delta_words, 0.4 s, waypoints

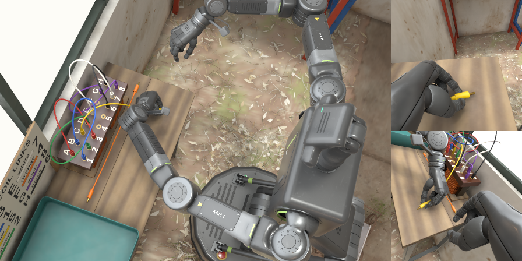R 95 1352 758, -3 97 -25, -90 -14 -42, 8, tips 15 30 124, 15 64 126, 7 43 74, -10 40 66, -21 39 59. L 30 1492 621, 42 91 2, 6 0 -100, 1, tips 15 -34 124, 16 -57 126, 6 -44 69, -10 -40 61, -21 -40 55. Base. Camera 1509, 10 94 34, 99 -10 0

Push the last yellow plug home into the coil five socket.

R right 0 open 1t500500500i500501500m500500499r500500499l500500500 L right 1 up 5 tipleft 1 close 1t501488497i502511496m500500497r500500496l500500498 B500500500
